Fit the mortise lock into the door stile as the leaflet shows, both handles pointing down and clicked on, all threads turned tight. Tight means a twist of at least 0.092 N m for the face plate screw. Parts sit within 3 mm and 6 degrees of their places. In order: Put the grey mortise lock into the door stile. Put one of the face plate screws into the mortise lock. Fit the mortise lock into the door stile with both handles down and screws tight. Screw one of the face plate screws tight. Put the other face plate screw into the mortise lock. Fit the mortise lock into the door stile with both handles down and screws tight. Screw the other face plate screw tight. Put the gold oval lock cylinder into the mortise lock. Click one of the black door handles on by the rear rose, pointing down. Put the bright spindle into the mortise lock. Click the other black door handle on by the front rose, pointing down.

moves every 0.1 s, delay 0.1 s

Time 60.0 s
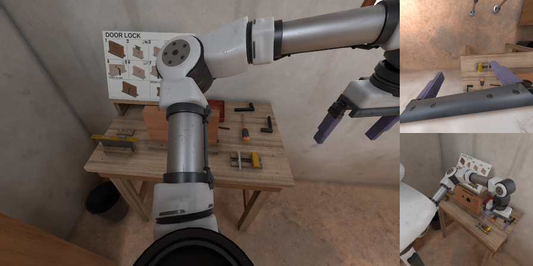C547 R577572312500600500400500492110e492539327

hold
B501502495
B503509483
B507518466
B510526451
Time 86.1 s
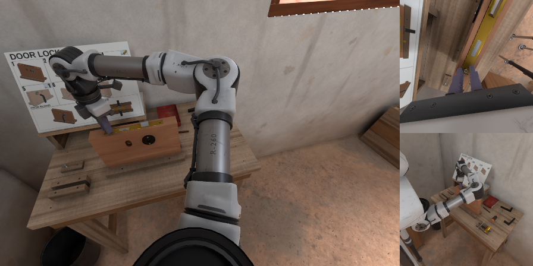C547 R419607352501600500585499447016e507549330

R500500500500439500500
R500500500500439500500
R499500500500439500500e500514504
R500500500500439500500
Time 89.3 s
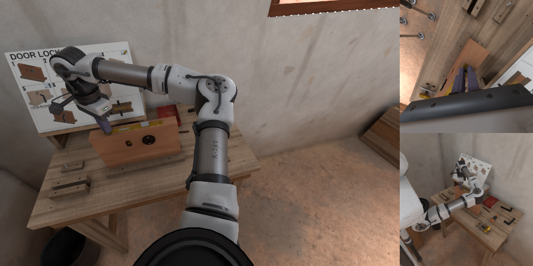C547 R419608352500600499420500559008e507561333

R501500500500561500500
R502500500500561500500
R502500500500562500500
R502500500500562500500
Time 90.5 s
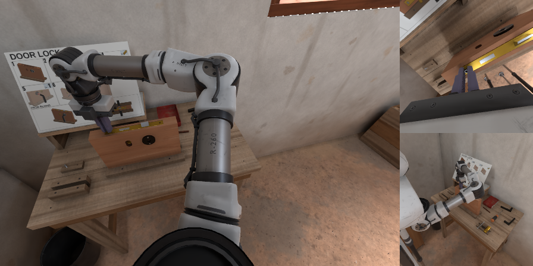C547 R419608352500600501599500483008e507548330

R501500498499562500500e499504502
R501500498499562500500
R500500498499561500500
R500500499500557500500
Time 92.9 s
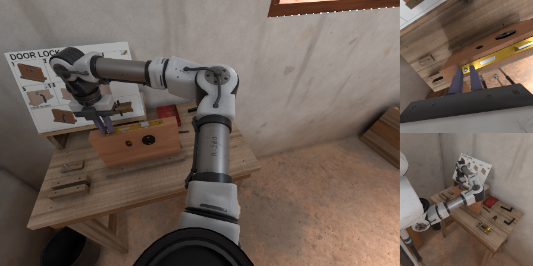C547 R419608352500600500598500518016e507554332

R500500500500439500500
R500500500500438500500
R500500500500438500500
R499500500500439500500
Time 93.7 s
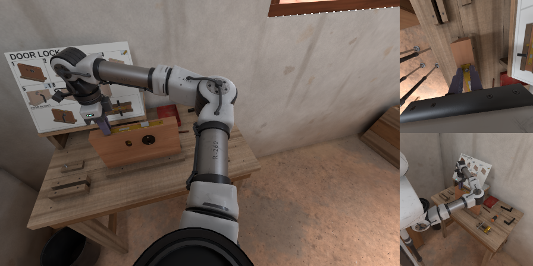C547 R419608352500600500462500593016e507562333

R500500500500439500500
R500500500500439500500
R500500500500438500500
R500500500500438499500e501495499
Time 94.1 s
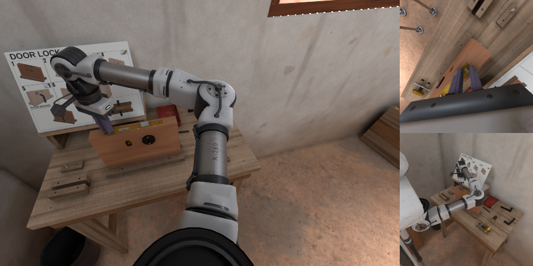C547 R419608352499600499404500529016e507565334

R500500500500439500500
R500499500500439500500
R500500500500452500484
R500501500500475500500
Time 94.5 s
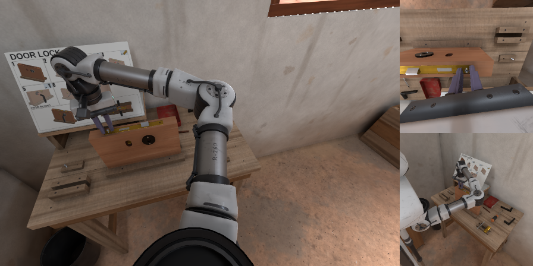C547 R419608352500600499416499446016e507565334

hold
hold
hold
R500500500
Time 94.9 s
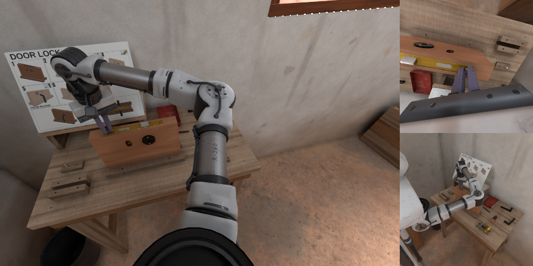C547 R419608352500600499424499435008e507565334

R500500500500513500500
R500500500500537500500
R500500500500555500500
R500500500500561500500
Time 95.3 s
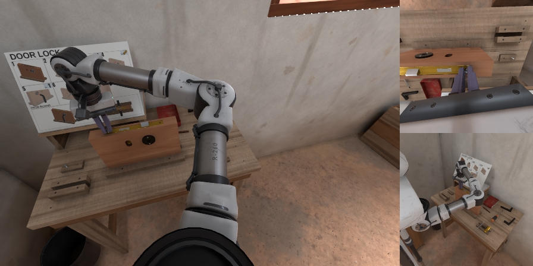C547 R419608352500600499411499455007e507565334

R500500501500561500500
R501500501500561500500
R501500501501562500500
R501500501501562500500
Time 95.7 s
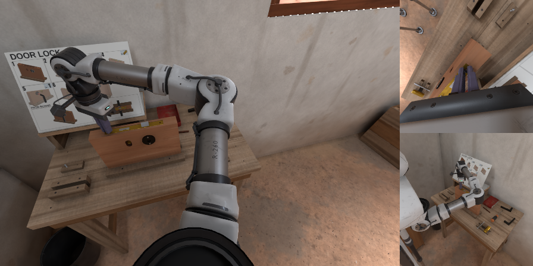C547 R419608352499600499414500550007e507561333

R501500500500562500500
R502500500500562500500
R502500500500561500500
R502500500500561500500
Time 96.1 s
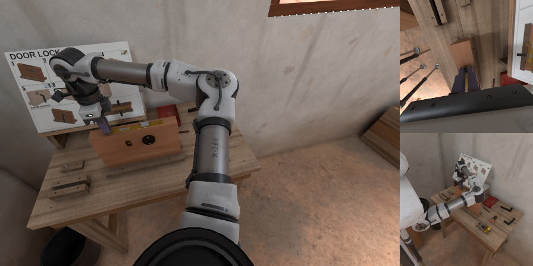C547 R419608352499600500485500599007e508557332

R502500500500562499500
R502500499499562499500
R502500499499562500500
R502500499500561500500
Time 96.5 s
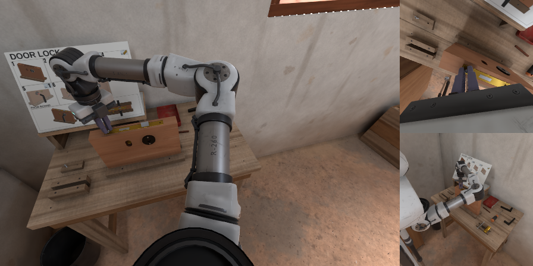C547 R419608352500600500568500574007e507552331

R502500498500561499500
R502500498499562499500e499497499
R502500498499562500500e501500500
R501500498499561500500
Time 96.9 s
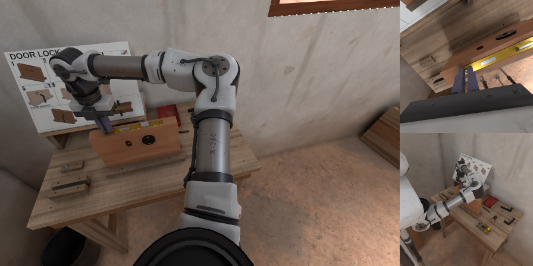C547 R419608352500600500600500493007e507548330

R501500498500561500500e499502501
R501499498500561500500
R501499498499562500500
R500499498499562500500e498489496
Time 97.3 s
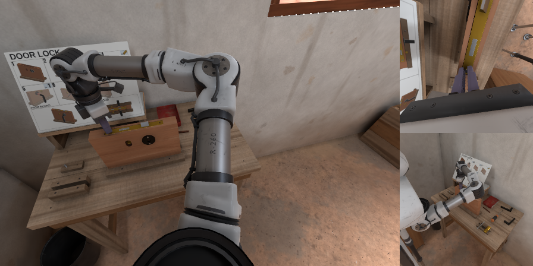C547 R419608352500600500558500418007e507547329

R500499499500548500500
R500499499500524500500
hold
hold
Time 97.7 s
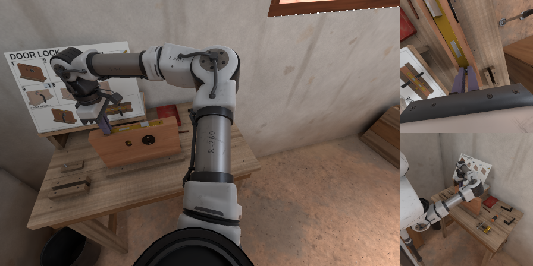C547 R419608352500600500506500400007e506544328

R500499499500500500510
R500499499500500500509
hold
hold
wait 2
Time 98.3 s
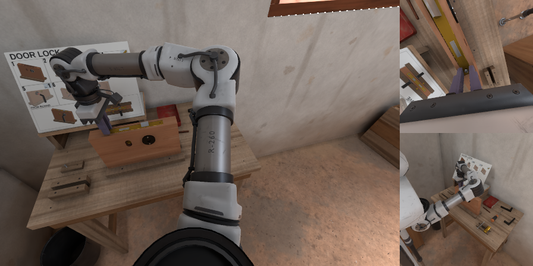C547 R419608352500600500506500400016e506544328

R500501501500496500500
R500500501499475500500
R500500500499453500500
R500501500500441500500
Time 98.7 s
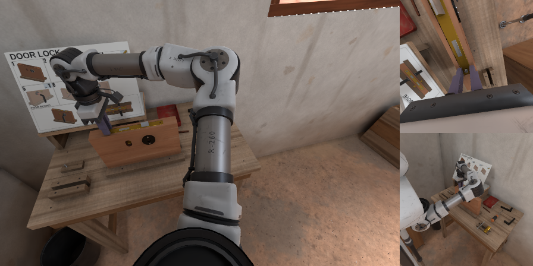C547 R419608352500600499520499402016e506545329

R500500500500439500500
R500500500500438500500
R500500500500438500500
R500501500500438500500
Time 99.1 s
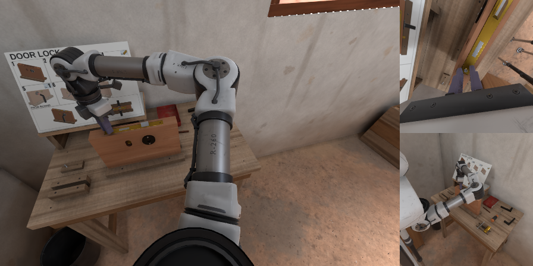C547 R419608352500600499588499452016e507550330

R500500500500439500500
R500500500500439500500
R500500500501438500500
R499500499500438500500e500512503
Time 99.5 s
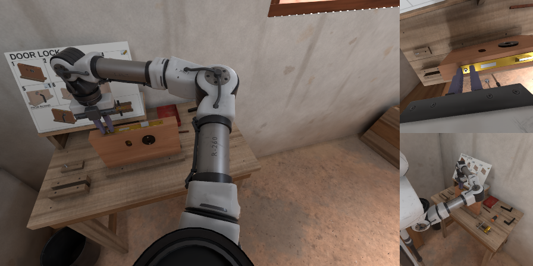C547 R419608352500600499592500538016e507555332

R500500500500439499500
R500500500500439499500
R500500500500438500500
R500500500500438500500
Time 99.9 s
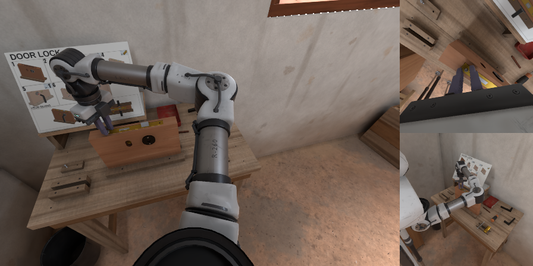C547 R419608352501600500539500592016e507559333

R500500500500439500500
R500500500500439500500
R500500500499438500500e498511502
R500500500500438499500
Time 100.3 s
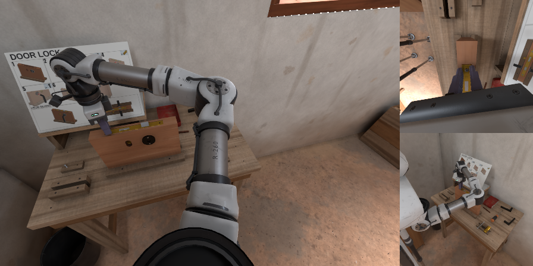C547 R419608352500600500443500582016e507562333

R500500500500439500500
R500500500500439500500
R500501500500438500500e501493499
R499500500500438499500
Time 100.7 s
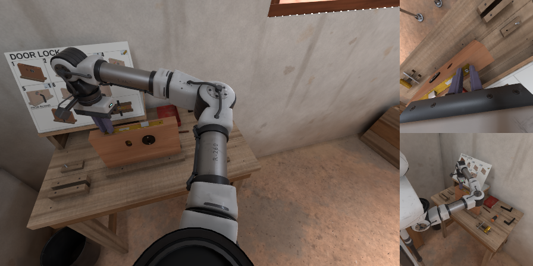C547 R419608352499600500400499508016e507566334

R500499500500443499484
R500500500500463500500
hold
hold
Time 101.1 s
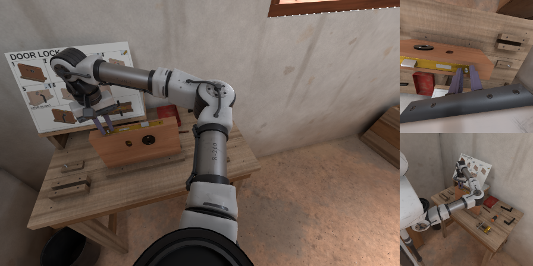C547 R419608352500600499422500437016e507565334

R500500500500500500500
hold
R500500500500504500500
R500500500500525500500
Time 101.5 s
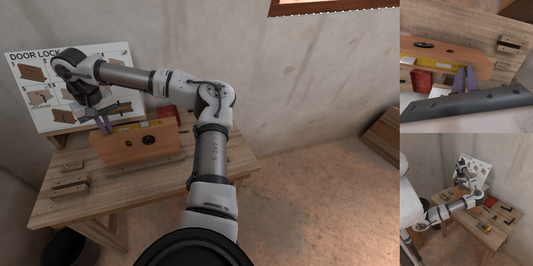C547 R419608352500600499424499435008e507565334

R500500500500547500500
R500500500500559500500
R500500500500561500500
R501500500500562500500
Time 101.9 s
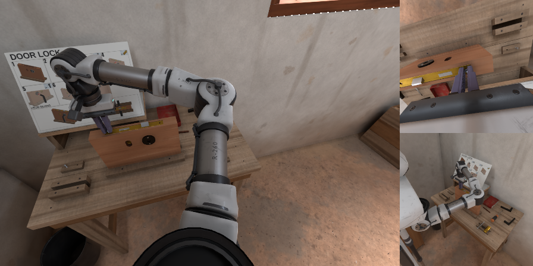C547 R419608352500600500401500486008e507563333

R501500500500562500500
R501500500500561500500
R501500500500561500500
R501500500500562500500
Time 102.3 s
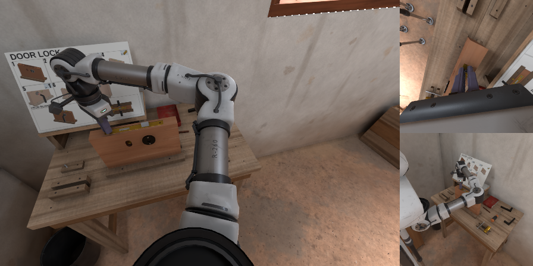C547 R419608352500600500427500568008e507559333

R502500500501562500500
R502500500501562500500
R502500500500561500500
R502500499500561500500
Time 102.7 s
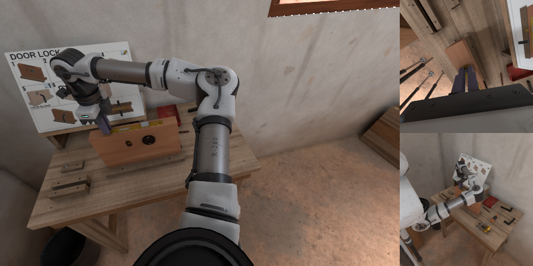C547 R419608352500600500507500600008e508554332

R502500499500562499500
R502500499499562499500
R502500499499561500500
R502500499500561500500e500498499
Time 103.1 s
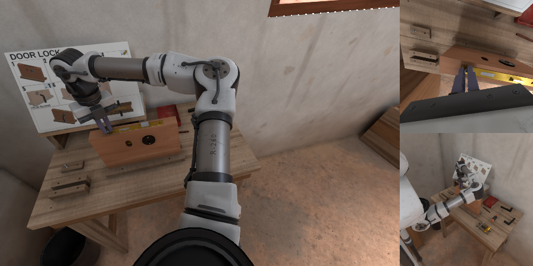C547 R419608352500600500582500557008e507549330

R502500499500562500500e500502501
R501500498499562500500
R501500498499561500500e499502501
R501500498500561499500
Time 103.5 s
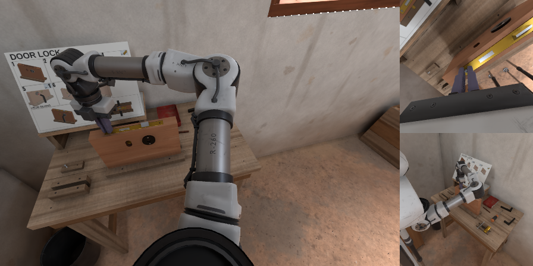C547 R419609352500600500596500472008e507548329

R501500499500562500500e499495498
R501500499500562500500
R501500499499557500500
R500499499499536500500
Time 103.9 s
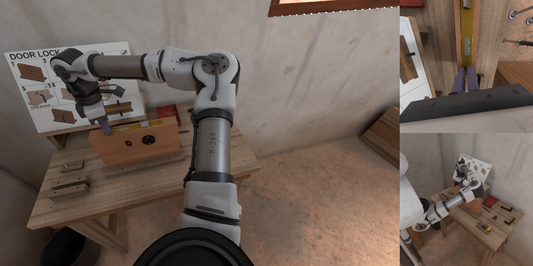C547 R419608352500600500538500408008e507546329

R500499499500514500500
R500499499500503500500
hold
hold
